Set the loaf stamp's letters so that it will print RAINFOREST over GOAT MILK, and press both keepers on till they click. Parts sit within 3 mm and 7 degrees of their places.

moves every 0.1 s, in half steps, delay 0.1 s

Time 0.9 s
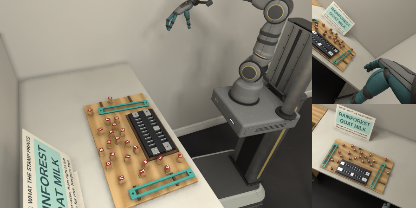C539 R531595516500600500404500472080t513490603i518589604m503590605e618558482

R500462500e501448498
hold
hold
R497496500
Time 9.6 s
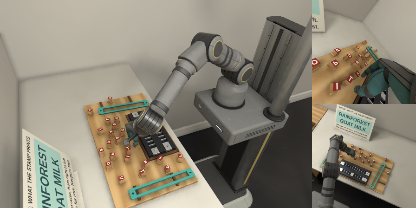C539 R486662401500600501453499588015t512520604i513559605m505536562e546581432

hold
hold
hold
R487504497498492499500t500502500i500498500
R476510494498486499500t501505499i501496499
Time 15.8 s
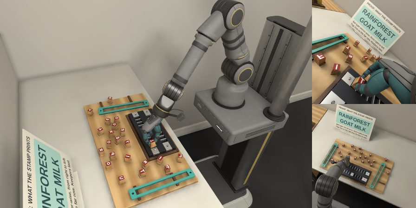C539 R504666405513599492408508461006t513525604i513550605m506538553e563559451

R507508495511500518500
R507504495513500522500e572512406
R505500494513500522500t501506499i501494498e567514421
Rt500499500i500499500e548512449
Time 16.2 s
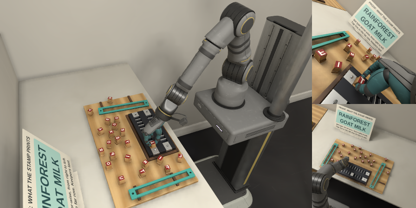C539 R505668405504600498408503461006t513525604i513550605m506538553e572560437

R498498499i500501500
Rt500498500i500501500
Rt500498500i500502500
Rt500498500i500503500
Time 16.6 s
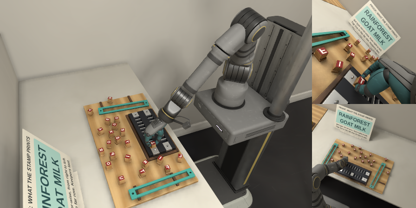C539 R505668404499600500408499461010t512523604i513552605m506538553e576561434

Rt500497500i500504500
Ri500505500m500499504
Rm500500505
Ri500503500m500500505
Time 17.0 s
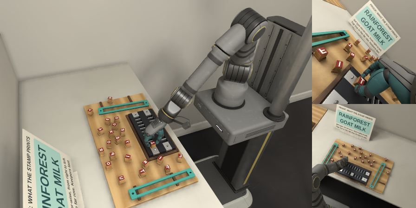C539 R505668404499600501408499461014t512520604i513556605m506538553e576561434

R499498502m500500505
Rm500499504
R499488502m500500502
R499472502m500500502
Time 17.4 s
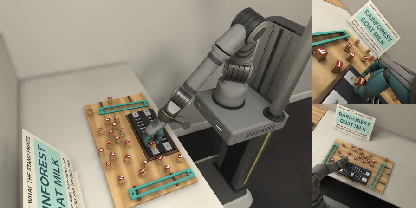C539 R505668404499600501408499461016t512520604i513559605m506537560e576561434

R497460492500498500500
R490456472
R482466444500494500500
R470478415498490499500
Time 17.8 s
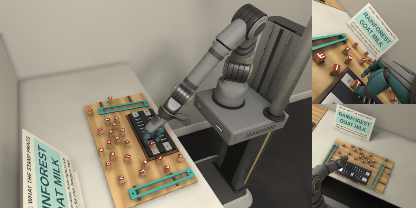C539 R504662402499600501408499461016t512519604i513559605m506537562e576559439

R465490395498488499500
R461496383498488499500
R464504389498488499500
R470512410498490499500
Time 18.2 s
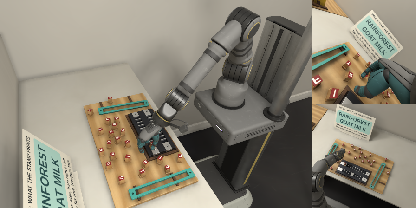C539 R500661388499600501410500456016t512519604i513559605m506537562e570562436

R479514439
R488510465
hold
hold
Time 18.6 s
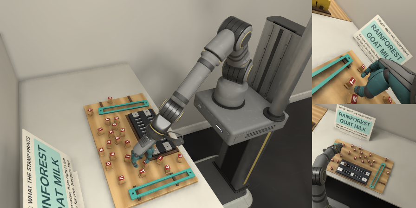C539 R496662376500600501412500452016t512519604i513559605m506537562e565567431

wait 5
R497498503
hold
hold
hold
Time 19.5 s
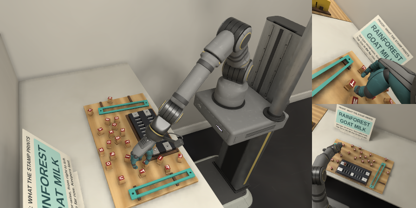C539 R496662376500600500412500452016t512519604i513559605m506537562e564567431

R501518498
R504534495
R505546494
R501542496
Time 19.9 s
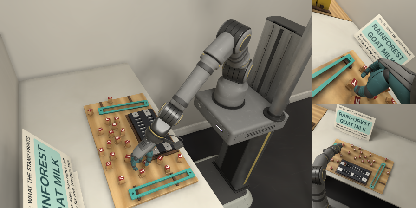C539 R496666375500600500412500452016t512519604i513559605m506537562e564569428

R500532500
R499520502t501502500i500498500
R500510500t501504500i500495500
Rt500504500
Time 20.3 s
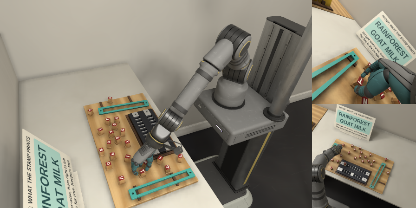C539 R496671375500600500412500452015t513520604i513558605m506537562e564571426

Rt500503500i500495500
Rt500503500i500495500
Rt500503500
Rt500503500i500497500
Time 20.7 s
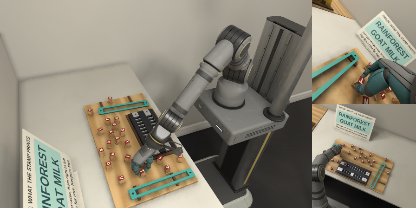C539 R496671375500600500412500452008t513524604i513552606m506537562e564572426

Rt500503499i500496498
Rt501508498i502491497m500500498
Rt501512496i502487495m500500497
hold
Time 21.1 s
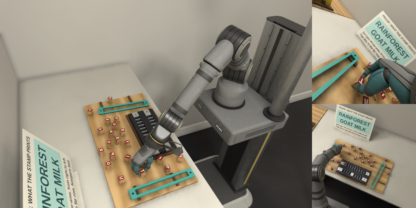C539 R496671375500600500412500452006t513525604i513551605m506537560e564572426

Rt501513496m500500497
Ri502488496
Rm500500497
R499496502
R499484502
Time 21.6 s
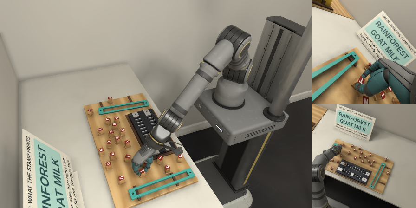C539 R496671375500600500412500452006t513525604i513551605m506537556e564572426

R499470502m500500498
R500454503
R500444503499496502500
R504440514495482506500m500500498
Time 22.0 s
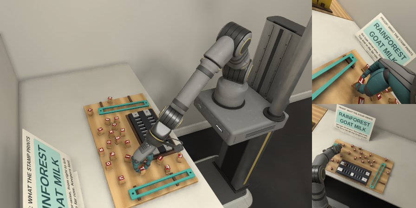C539 R496666375500600500412500452006t513525604i513551605m506537555e564570427

R505446528491466511500
R508462536488454511500
R507480538489450509500
R507490538492448506500
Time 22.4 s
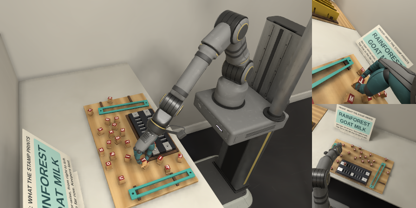C539 R497659379495600495424493435006t513525604i513551605m506537553e561563442

R507496535490448505500
R507498538492446503500
R505494539490442502500
R504490541490438499500e406600686
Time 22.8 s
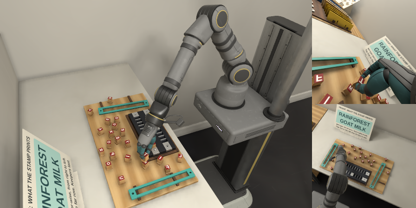C539 R499660385496599491446490416006t513525604i513551605m506537553e548567463

R500484545490434499500e418630684
R501484554491420498500e431664666
R501486565495406496500
R505490573497394495500
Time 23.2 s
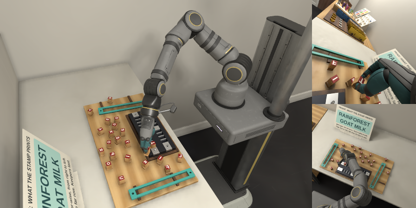C539 R500658392501599488484488402006t513525604i513551605m506537553e536588489

R508494576501388493500
R513498576504386493500
R515500574507384495500
R516500573510384498500
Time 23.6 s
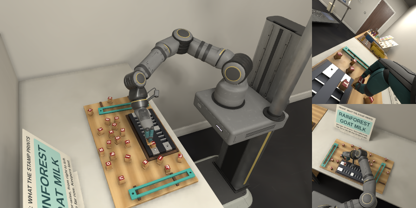C539 R501658403509599492535489407006t513525604i513551605m506537553e532603493

R516500573511384499500
R519500572514386502500e479510442
R519500572514386505500
R518500574513386509500
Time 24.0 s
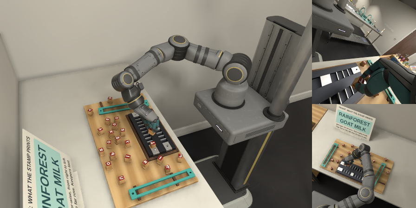C539 R504658416508600505587496451006t513525604i513551605m506537553e527607483

R518498574512386511500e502450467
R519498575509386514500e515416476
R520500574509392514500e527398484
R518506564505408512500e530414497
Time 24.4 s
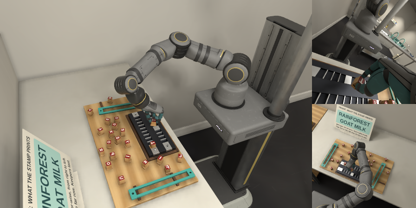C539 R506658427496599511600504503006t513525604i513551605m506537553e528602480

R515510550504430511500e525444508
R508510531502458507500
hold
R500502506
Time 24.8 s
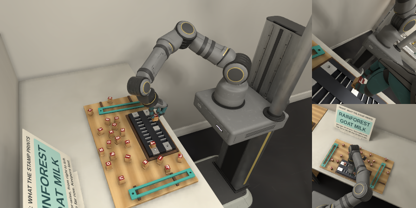C539 R508659434486599509591509539006t513525604i513551605m506537553e532591480

hold
hold
R498512499501498498500
R498524499501498496500
R498532499
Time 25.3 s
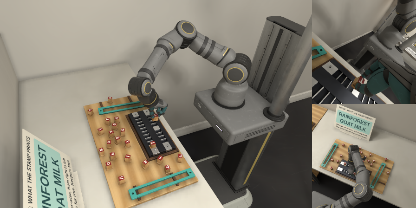C539 R508660434486599509591509541006t513525604i513551605m506537553e531591480

R498530499
R498524499
R500518500
R503512500
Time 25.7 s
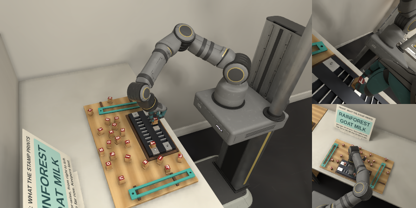C539 R508664434488599510591507542006t513525604i513551605m506537553e530593479

R506508500
R503506500497500495500
R497508503492500488500
R492510506487500478500
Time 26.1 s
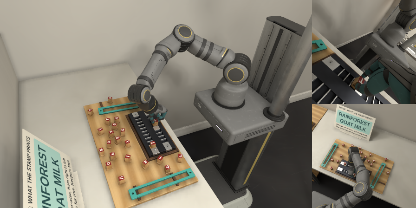C539 R508666434488599509591507542006t513525604i513550605m506537553e530594479

R489512506484500476500t500509497i501491497m500501500
R490510505487500478500t500503499i500497499m500501500
R495504503492500488500t500499500i500501500m500499500
Ri500501500m500499500
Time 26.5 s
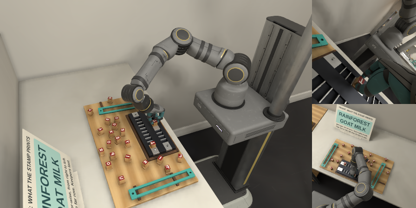C539 R507668434501600502591498541007t513524604i513551605m506538553e528599480

Rt500498500i500502500
Rt500498500i500502500
Rt500496500i500504500
Rt500497500i500505500m500500502
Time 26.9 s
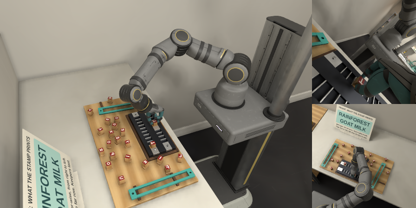C539 R507668435502600501591498541010t513522604i513554605m506537553e528599480

Rt500499500m500500505
Rt500499500i500503500m500499506
Rm499499506
R500498500m499500505
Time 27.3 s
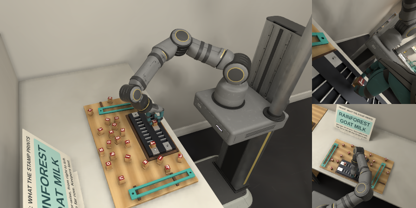C539 R507668435502600501591498541014t513520604i513558605m506536558e528599480

R500494500
R500480500
R500466497500502500500
R503458481500516500500
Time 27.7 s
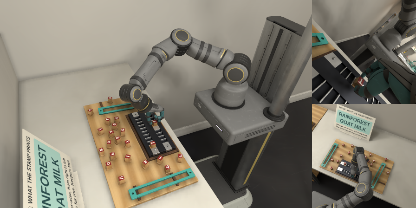C539 R507666435502600501591498541015t513520604i513559605m505536562e529598480

R507460461500534500500
R511474433500558500500
R517486408499580502500e495504488
R520494392499594502500e497504492
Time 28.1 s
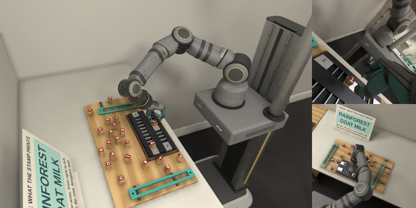C539 R508661430502600501596498528015t513520604i513559605m505536562e529596479

R521496385499600502500e498502496
R524498382500602500500
R522498381500604500500
R524498382499604502500
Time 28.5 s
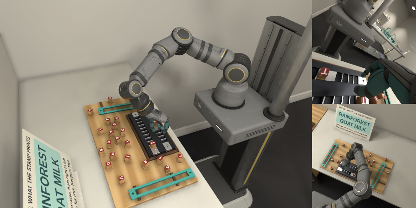C539 R512661410500600501595500470015t513520604i513559605m505536562e529596477

R521498382499604502500
R522500384499604502500
R521500385497600500500
R519506402497586500500
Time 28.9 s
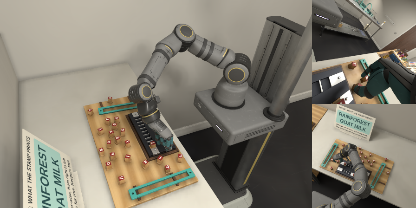C539 R516660391500600502564501423015t513520604i513559605m505536562e531589474

R515512425497566500500
R508512454497542500500
R504508477
hold
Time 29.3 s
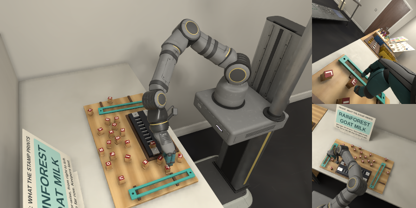C539 R518662379500600501534501406015t513520604i513559605m505536562e533584469

hold
hold
hold
R504518501499502502500
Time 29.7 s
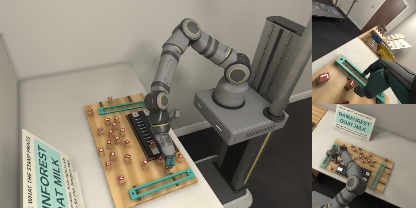C539 R518662379500600500532500405015t513520604i513559605m505536562e533584469

R506536502
R506546502
R503544503
R502532501
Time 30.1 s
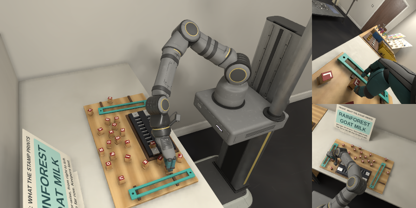C539 R519668379500600500531500405015t513520604i513559605m505536562e532586469

R502522501t500502500i500498500
Rt500507500i500496500
Rt500509500
Rt500503500i500496500
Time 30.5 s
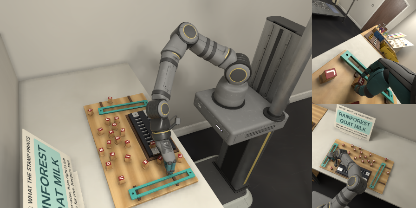C539 R519671379500600500531500405011t513523604i513557605m505536562e531587468

Rt500502500i500496500
Rt500498500i500495500
Ri500498500
Rt501505499i501496499
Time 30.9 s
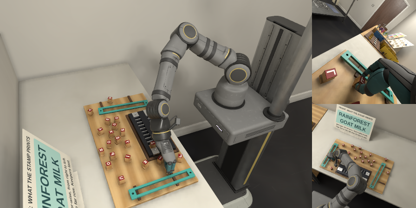C539 R519671379500600500531500405008t512524604i513553606m505536562e531587468

Rt501511497i501492497m500500498
Rt501514496i501489496m500500497
Ri501489496
Rt501513496m500500497
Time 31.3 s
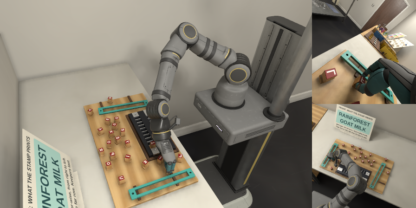C539 R519671379500600500531500405005t513526604i513552605m505536559e531587468

Ri502489496
Rm500500497
R499496502
R499486502
R499472502m500500498
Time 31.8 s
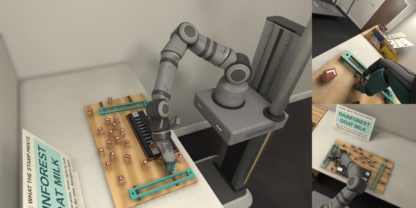C539 R519671379500600500531500405005t512527604i513552605m505537556e531587468

R500454500
R500442503500498500500
R491438516503484500500m500501498
R484444534504466498500
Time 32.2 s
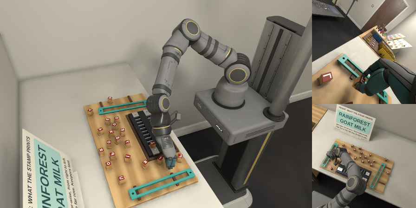C539 R519664379500600500532500405005t512527604i513552605m505537555e533585469

R471460557505442497500
R463478579507422495500
R456492592508406497500
R453498599510400498500
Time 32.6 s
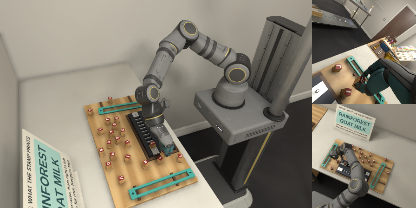C539 R514658390500600503565503424005t512527604i513552605m505538553e531589472

R454500601511398499500
R454500601513398501500e481538470
R454500601513398501500
R454500601513396503500
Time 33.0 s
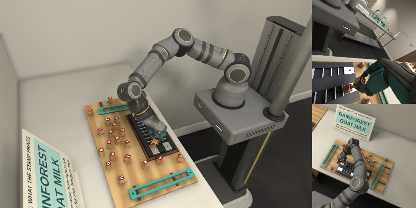C539 R506658406496600507595506470005t512527604i513552605m505538553e528595469

R454502604512396505500
R457502601512400505500
R463506585509416505500
R472508566507434504500
